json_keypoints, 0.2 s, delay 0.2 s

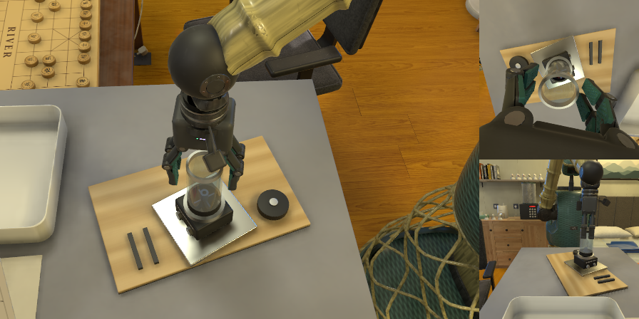R 729 -64 167, -1 0 -100, 96 -28 0, 79. Camera 808 364 813, -17 -55 -81, -98 21 7
{"arm": {"points": [729.7, -63.8, 286.9, 681.6, -50.5, 167.1, 776.6, -77.7, 166.6]}}

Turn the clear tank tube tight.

{"arm": {"points": [729.6, -63.6, 287.6, 685.2, -64.9, 167.8, 773.0, -63.1, 167.4]}}
